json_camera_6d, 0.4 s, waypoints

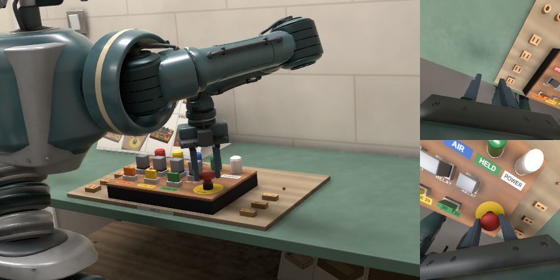R -7 78 1425, 9 96 26, 99 -12 11, 38. L -395 -29 1671, 9 96 25, 91 3 -40, 38. Base. Camera 530, -9 -96 -26
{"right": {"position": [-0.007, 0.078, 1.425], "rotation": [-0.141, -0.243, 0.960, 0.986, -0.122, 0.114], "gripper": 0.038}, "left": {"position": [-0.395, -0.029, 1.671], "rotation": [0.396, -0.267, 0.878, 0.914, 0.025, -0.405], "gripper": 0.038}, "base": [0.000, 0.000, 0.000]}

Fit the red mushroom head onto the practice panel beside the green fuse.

{"right": {"position": [-0.008, 0.074, 1.425], "rotation": [-0.142, -0.246, 0.959, 0.986, -0.122, 0.114], "gripper": 0.034}, "left": {"position": [-0.395, -0.029, 1.671], "rotation": [0.396, -0.267, 0.878, 0.914, 0.025, -0.405], "gripper": 0.038}, "base": [0.000, 0.000, 0.000]}
